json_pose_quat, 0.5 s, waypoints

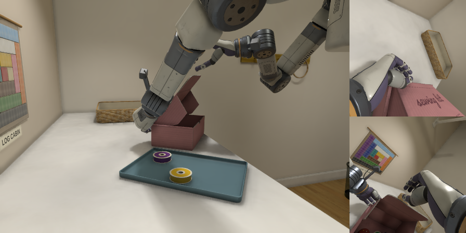R 517 47 289, 71 8 -70, 69 14 71, 13, tips 14 33 125, 21 61 125, 4 61 125, -13 61 121, -28 63 109. L 671 72 100, 7 -96 -27, -86 -19 47, 4, tips 16 -38 124, 21 -57 125, 4 -56 125, -13 -57 121, -28 -59 109. Base. Camera 277 780 265, 39 -90 -20, -92 -40 1
{"right": {"position": [0.517, 0.047, 0.289], "rotation": [0.265, 0.591, 0.708, 0.280], "gripper": 0.013, "thumb": [0.014, 0.033, 0.125], "index": [0.021, 0.061, 0.125], "middle": [0.004, 0.061, 0.125], "ring": [-0.013, 0.061, 0.121], "little": [-0.028, 0.063, 0.109]}, "left": {"position": [0.671, 0.072, 0.100], "rotation": [0.510, 0.702, -0.377, 0.323], "gripper": 0.004, "thumb": [0.016, -0.038, 0.124], "index": [0.021, -0.057, 0.125], "middle": [0.004, -0.056, 0.125], "ring": [-0.013, -0.057, 0.121], "little": [-0.028, -0.059, 0.109]}, "base": [0.000, 0.000, 0.000]}

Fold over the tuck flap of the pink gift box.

{"right": {"position": [0.519, 0.046, 0.253], "rotation": [0.273, 0.592, 0.701, 0.290], "thumb": [0.014, 0.032, 0.125], "index": [0.021, 0.060, 0.125], "ring": [-0.013, 0.062, 0.121], "little": [-0.028, 0.062, 0.109]}, "left": {"position": [0.668, 0.068, 0.099], "rotation": [0.513, 0.698, -0.383, 0.319], "ring": [-0.013, -0.057, 0.122]}}
